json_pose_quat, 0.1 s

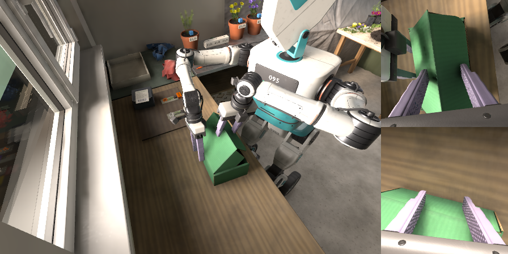R 535 -62 65, 17 26 -95, -33 -89 -31, 70. L 432 3 184, 8 -25 -97, -92 35 -16, 61. Base. Camera 848 373 818, -38 -57 -73, -77 63 -10
{"right": {"position": [0.535, -0.062, 0.065], "rotation": [0.148, -0.971, 0.178, -0.062], "gripper": 0.070}, "left": {"position": [0.432, 0.003, 0.184], "rotation": [0.039, 0.558, -0.820, 0.126], "gripper": 0.061}, "base": [0.000, 0.000, 0.000]}

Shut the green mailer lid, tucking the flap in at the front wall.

{"right": {"position": [0.535, -0.061, 0.064], "rotation": [0.147, -0.971, 0.180, -0.061]}, "left": {"position": [0.433, 0.004, 0.164], "rotation": [0.023, 0.553, -0.819, 0.151], "gripper": 0.060}}
